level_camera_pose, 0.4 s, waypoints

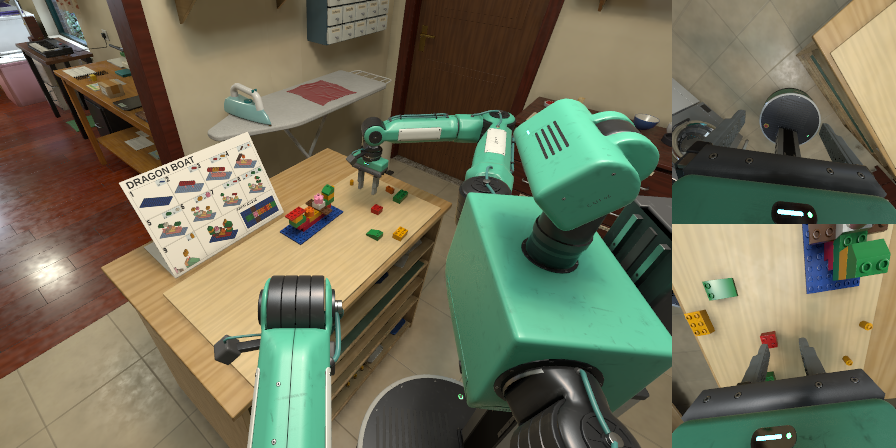R 127 684 1001, -1 100 -1, -80 0 60, 44. L -34 539 243, 0 100 0, 0 0 100, 110. Base. Camera 792, 2 65 76, 100 -3 0
R532671500499600499420500560044 L491635311500600500500500600110 B500500500

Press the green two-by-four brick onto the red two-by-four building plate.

R565682519500600500419500559044
